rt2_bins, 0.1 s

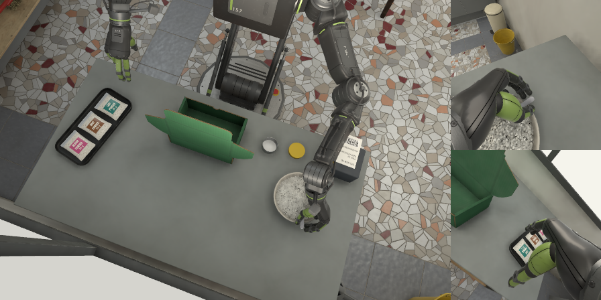R 420 -307 194, 1 1 -100, 99 17 1, 96, tips 15 -12 123, 24 105 124, 6 106 125, -10 40 66, -21 39 60. L 706 399 71, 46 -30 -84, -11 -95 28, 19, tips 15 -30 124, 23 -64 125, 6 -64 125, -10 -40 66, -21 -39 60. Base. Camera 893 154 1134, -30 -7 -95, -34 94 4

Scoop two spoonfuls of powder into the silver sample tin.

0 128 128 128 128 128 128 0 128 128 128 128 128 128 128 128 128 128 128 128 128 128 128 128 128 128 128 128 128 231 128 128 128 128 128 128 128 128 128 128 128 128 128 128 128 128 128 128
